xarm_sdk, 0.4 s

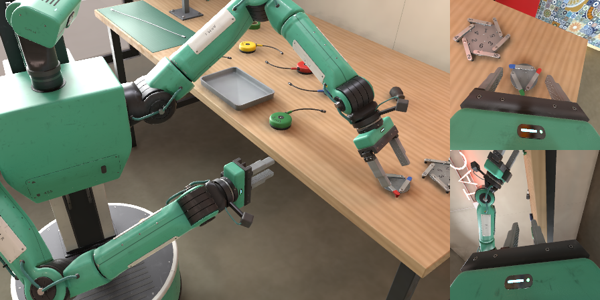R 408 421 34, -18 98 1, 0 1 -100, 28. L 563 682 39, 63 24 -74, 35 -94 -1, 94. Camera 1070 -41 703, -70 37 -61, 46 89 0
right.set_servo_cartesian([408.4, 421.2, 34.0, -89.6, -0.3, 10.6])
right.set_gripper_position(214)
left.set_servo_cartesian([563.4, 682.0, 39.2, -179.2, -42.4, 19.7])
left.set_gripper_position(726)

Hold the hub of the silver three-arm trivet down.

right.set_servo_cartesian([408.7, 421.5, 33.6, -89.6, -0.3, 10.6])
left.set_servo_cartesian([570.7, 684.3, 19.8, -179.6, -41.6, 20.2])
